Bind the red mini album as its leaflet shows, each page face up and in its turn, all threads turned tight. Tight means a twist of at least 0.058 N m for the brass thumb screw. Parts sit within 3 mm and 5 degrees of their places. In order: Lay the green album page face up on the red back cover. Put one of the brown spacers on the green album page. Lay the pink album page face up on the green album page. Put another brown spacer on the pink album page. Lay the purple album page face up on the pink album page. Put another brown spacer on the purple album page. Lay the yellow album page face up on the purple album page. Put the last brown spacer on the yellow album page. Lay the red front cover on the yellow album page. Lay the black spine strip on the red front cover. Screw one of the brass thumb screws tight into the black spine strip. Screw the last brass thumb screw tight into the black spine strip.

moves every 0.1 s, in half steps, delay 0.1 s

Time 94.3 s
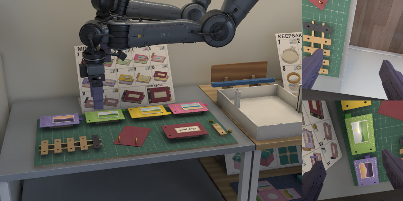C521 R456607636500600500521500402094e542568649 L458616544500600500521500402094e548558544

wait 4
Le497498512
hold
Le493494510
hold
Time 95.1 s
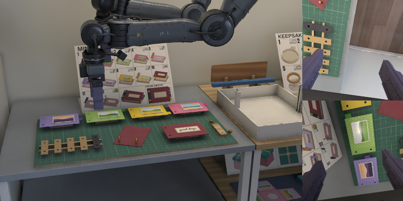C521 R456607636500600500521500402094e542568649 L458616544500600500521500402094e548558545

Le491492508
Re492494485
Re486490475
Re486490475
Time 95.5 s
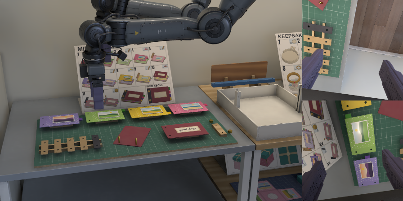C521 R456607636500600500521500402094e541567648 L458616544500600500521500402094e546557547

Re486488477
Re484486477
Re482484476
Re482484476
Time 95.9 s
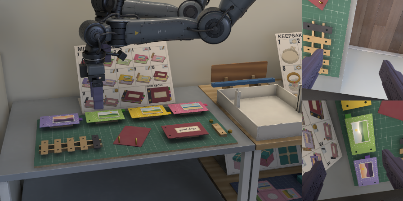C521 R456607636500600500521500402094e538565643 L458616544500600500521500402094e546557547

R496500499497500510500e497496491 L502500499499502504500
R490500499492500533500e529522529 L509498497496508513500
R489498501493498546500 L518496495495514517500
R491498502494492540500 L526496495495516515500
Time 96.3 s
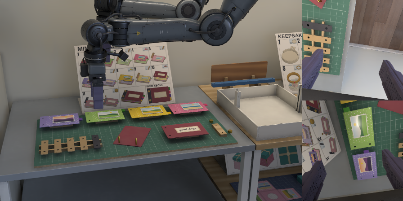C521 R455606636488599497521500402094e539565643 L458616544495600499518500402094e550559546

R490496499495488532500 L523492494496518513500
R492496498495486530500 L524492495495520511500
R507500498504472522500 L542490492494528507500
R522500502516452511500 L566486488494540500500
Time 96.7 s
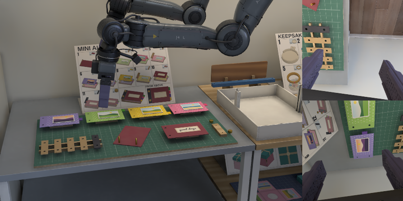C521 R453605636462592493528504404094e544569674 L464614543484599496505497400094e561566544

R527498502520446504500e493492529 L570484483492542498500
R529496509518454501500e491492516 L556488487494536498500
R526492510516462501500e473476542 L546490493496530499500
R527492508516464501500e444442592 L545490490496526499500
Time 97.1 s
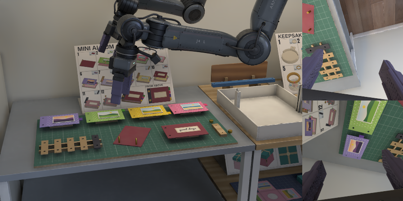C521 R459605637460591491559518421094e544567684 L477611540483598496476492403094e575572539

R533494516519460499500e435422608 L548488491494530498500
R558494523524444497500e441406608 L570484487492542498500
R582490526529428494500e448398599 L594480480490554497500
R598488535529424492500e462398587 L606478481490560497500
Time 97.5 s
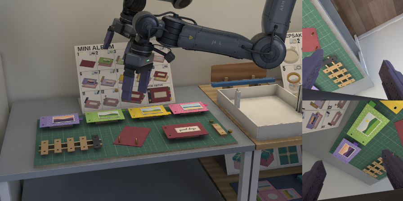C521 R467603640463593492581528449094e532552706 L490608537483598496452488413094e587574537

R605486539528426490500e473404571 L608476480490560497500
R610484539522436488500e485416558 L608476480490558497500
R497498503500498500500 L469504514504488501500
hold
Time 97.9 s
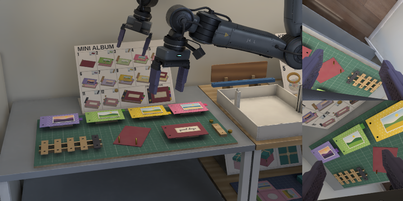C521 R480601644469595493594530484094e527539717 L514602533482598497418483445094e609574541

R496496499500498500500
hold
R508502502502498501500
R501500498500500500500
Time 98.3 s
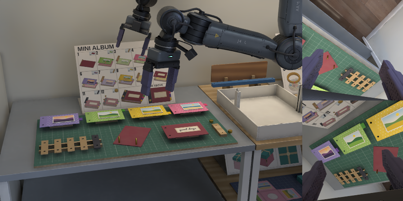C521 R480601643469595493594530484094e527539716 L505604534483598497428485432094e601575539

R498500491e490496493
R500498485e484494491 L498500501
R503498484e486494492
R502500492
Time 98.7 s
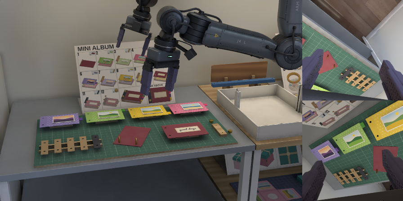C521 R480601642469595493594530484094e525539716 L504604535482598497428485432094e601575540

hold
hold
hold
L500498500
R501500496
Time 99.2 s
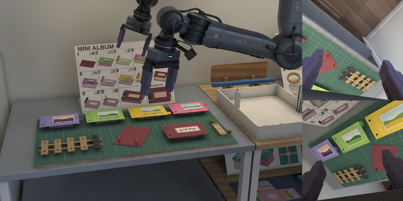C521 R481601641469595493594530484094e525538715 L504604535482598497428485432094e601575539

R500498485498496501500
R500496473494490505500
R501494461494488507500e511520491
R502492451493486508500e515532486
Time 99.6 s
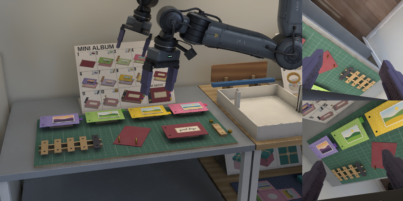C521 R481601638468594490594531487094e525539714 L504604535482598497428485432094e601575539

R503490440491482510500e517532484
R502484436490480514500e520532483
R504476430489480516500e525536480
R504472430489482517500e532542476
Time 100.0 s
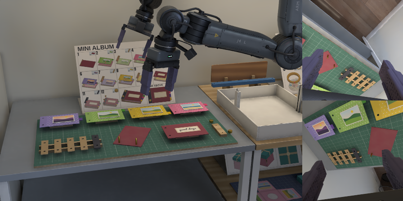C521 R481598625462590479592538497094e528546710 L504604535482598497428485432094e601575539

R501466434490482520500e539544474
R499462439491484522500e545544474
R496460449494488521500e550546471
R495458461496492520500e557546469
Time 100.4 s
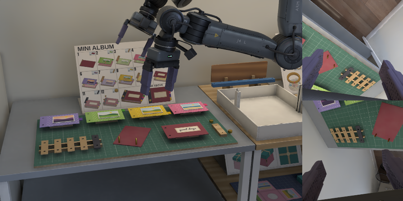C521 R481591610453582467586551506094e536555704 L504604535482598497428485432094e601575539

R493458475499496518500e563544469
R493462494503498518500e568540468
R492468512507502512500e572536469
R494476527510506509500e574528468 L500500500
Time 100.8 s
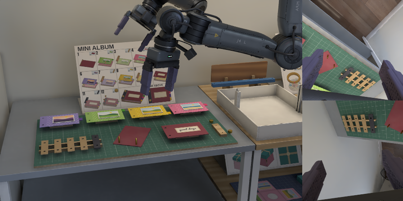C521 R480583605444575465578562509094e550565695 L504604535483598497428485432094e601575540

R500486542513506504500e576524470
R506498558517506499500e576518470
R512506566519508493500e572510473
R522514573518508489500e572506475
